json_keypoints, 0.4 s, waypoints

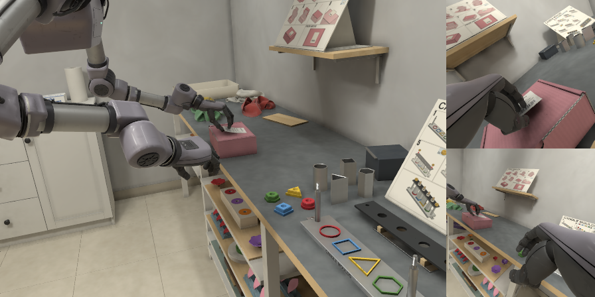R 271 -244 972, 13 51 -85, 87 35 34, 36, tips 15 21 125, 23 72 125, 5 72 125, -13 73 122, -34 73 109. L 469 348 895, 33 -15 -93, -90 26 -36, 14, tips 15 -32 124, 22 -61 125, 5 -61 125, -12 -62 122, -31 -62 109. Base. Camera 192 -1097 1318, 17 93 -33, 98 -20 -8
{"right": {"points": [255.3, -305.3, 1074.5, 246.3, -254.2, 962.7, 295.5, -234.5, 981.9], "thumb": [14.9, 20.9, 124.6], "index": [22.8, 72.2, 125.2], "middle": [5.0, 72.4, 125.3], "ring": [-13.1, 72.8, 121.7], "little": [-33.6, 73.2, 109.4]}, "left": {"points": [429.0, 365.8, 1006.7, 453.5, 352.6, 888.7, 484.1, 343.7, 901.0], "thumb": [15.0, -32.1, 124.2], "index": [21.7, -61.4, 125.1], "middle": [5.0, -61.2, 125.1], "ring": [-12.1, -61.6, 121.9], "little": [-31.3, -62.4, 109.3]}, "base": [0.0, 0.0, 0.000]}

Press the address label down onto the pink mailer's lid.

{"right": {"points": [255.5, -305.1, 1074.6, 246.6, -253.9, 962.8, 295.4, -234.4, 981.9], "thumb": [14.8, 21.5, 124.4], "index": [23.2, 72.2, 125.2], "middle": [5.0, 72.8, 124.8], "ring": [-13.0, 72.8, 121.7], "little": [-33.1, 72.8, 109.4]}, "left": {"points": [438.8, 355.8, 1009.4, 453.3, 351.2, 889.1, 484.9, 341.0, 898.3], "thumb": [14.9, -32.2, 124.2], "index": [22.0, -61.8, 125.5], "middle": [5.0, -60.5, 125.1], "ring": [-11.9, -61.7, 121.9], "little": [-31.1, -61.9, 109.4]}, "base": [0.0, -0.1, 0.000]}
